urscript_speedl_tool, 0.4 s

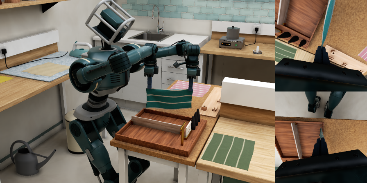R 64 587 1582, -1 100 -1, 17 1 99, 2. L 281 587 1547, 0 100 1, 17 0 98, 2. Base. Camera 1642, 0 36 93, 100 0 0

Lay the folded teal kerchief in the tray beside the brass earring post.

speedl(in_tool([0.000, 0.000, 0.000, 0.00, 0.00, 0.00]), a=5) # right
rq_move(253) # right
speedl(in_tool([0.000, 0.000, 0.000, 0.00, 0.00, 0.00]), a=5) # left
rq_move(252) # left
set_base([0.036, -0.076, -0.497])
